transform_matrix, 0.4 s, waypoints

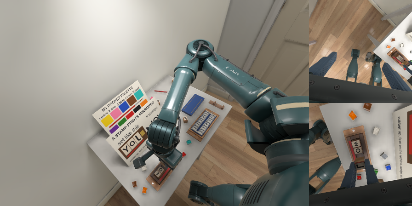R 343 -135 85, 0 1 -100, 89 -46 -1, 21. L 394 134 251, 0 0 -100, 0 -100 0, 110. Base. Camera 291 24 623, 23 -59 -77, -96 -26 -8
right matrix: 0.461 0.888 -0.001 0.343 0.888 -0.461 0.012 -0.135 0.010 -0.007 -1.000 0.085; gripper: 0.021
left matrix: 1.000 0.000 0.000 0.394 0.000 -1.000 0.000 0.134 0.000 0.000 -1.000 0.251; gripper: 0.110
base: 0.000 0.000 0.000

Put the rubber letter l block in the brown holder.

right matrix: 0.455 0.891 0.000 0.343 0.891 -0.455 0.013 -0.134 0.012 -0.006 -1.000 0.082; gripper: 0.000
left matrix: 1.000 0.000 0.000 0.395 0.000 -1.000 0.000 0.134 0.000 0.000 -1.000 0.251
